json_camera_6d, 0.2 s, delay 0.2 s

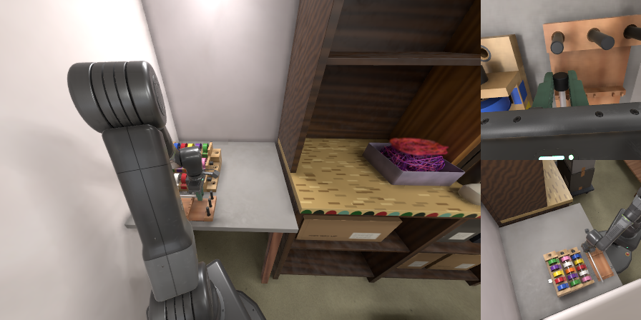R -185 167 746, 0 80 60, -3 60 -80, 20. Base. Camera 619, 0 -80 -60
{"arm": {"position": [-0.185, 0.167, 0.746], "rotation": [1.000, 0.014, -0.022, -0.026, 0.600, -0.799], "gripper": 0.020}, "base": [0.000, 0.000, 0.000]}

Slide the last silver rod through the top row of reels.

{"arm": {"position": [-0.154, 0.099, 0.723], "rotation": [1.000, 0.016, -0.021, -0.027, 0.602, -0.798], "gripper": 0.000}, "base": [0.000, 0.000, 0.000]}
